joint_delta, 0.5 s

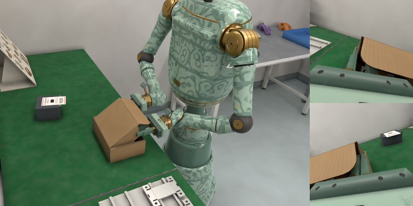R joints 24 20 -87 92 -34 -104 142, 410 -74 116, 99 -10 -4, -10 -99 -9, 2. L joints 7 28 -63 99 -59 -73 130, 417 132 114, 100 1 -4, 1 -100 8, 22. Torso joints 428. Base. Camera 869 978 880, -45 -71 -54, -87 49 7

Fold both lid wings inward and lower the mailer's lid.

R502502496501498504501498 L483627459618543576401499 B500500500
